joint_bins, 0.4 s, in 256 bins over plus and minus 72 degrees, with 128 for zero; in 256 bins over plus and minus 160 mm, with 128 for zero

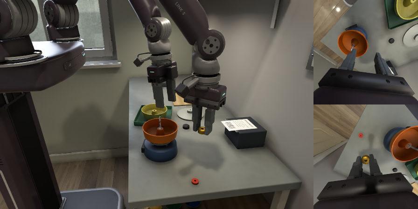R joints 7 41 38 63 -1 38 -54, 522 -250 148, 1 -1 -100, -74 68 -1, 23. L joints -38 43 23 79 1 28 -8, 439 -109 172, 9 -8 -99, 70 71 1, 55. Torso joints 756. Base. Camera 362 -721 437, 7 91 -41, 100 -8 -2

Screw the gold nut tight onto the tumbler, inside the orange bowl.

116 100 143 156 128 113 112 0 147 134 126 122 130 134 107 148 128 128 128 128
